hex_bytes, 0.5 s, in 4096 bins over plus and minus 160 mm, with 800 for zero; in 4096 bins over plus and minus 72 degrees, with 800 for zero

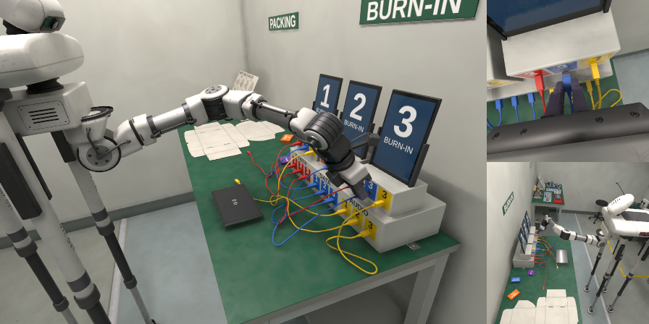R 262 408 580, 48 86 15, 29 0 -96, 14. Base. Camera 546, -4 45 89, 100 10 0

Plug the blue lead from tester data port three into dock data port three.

88C7FB84D800800800FFF7FC801800
